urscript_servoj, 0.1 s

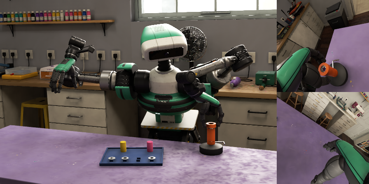R joints 130 87 -72 119 84 -100 45, 445 -366 1061, 0 0 -100, 96 -29 0, 96, tips 15 -12 123, 21 106 124, 4 106 125, -13 107 122, -28 104 102. L joints 147 36 -130 89 113 -116 163, 507 290 941, 0 -1 -100, 59 -81 0, 43, tips 15 -18 125, 24 -75 126, 7 -76 125, -10 -40 66, -21 -39 59. Torso joints 127. Base. Camera 2161 484 1401, -94 -28 -19, -28 96 -3
servoj([2.2708, 1.5176, -1.2606, 2.0808, 1.4681, -1.7535, 0.7887]) # right
rq_move(0) # right
set_thumb([0.015, -0.012, 0.123]) # right
set_index([0.021, 0.106, 0.124]) # right
set_middle([0.004, 0.106, 0.125]) # right
set_ring([-0.013, 0.107, 0.122]) # right
set_little([-0.028, 0.104, 0.102]) # right
servoj([2.5720, 0.6206, -2.2619, 1.5559, 1.9684, -2.0165, 2.8509]) # left
rq_move(141) # left
set_thumb([0.015, -0.018, 0.125]) # left
set_index([0.024, -0.075, 0.126]) # left
set_middle([0.007, -0.076, 0.125]) # left
set_ring([-0.010, -0.040, 0.066]) # left
set_little([-0.021, -0.039, 0.059]) # left
set_torso([0.127])
set_base([0.000, 0.000, 0.0000])

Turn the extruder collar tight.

rq_move(163) # left
set_thumb([0.015, -0.023, 0.125]) # left
set_index([0.024, -0.069, 0.126]) # left
set_middle([0.007, -0.071, 0.125]) # left
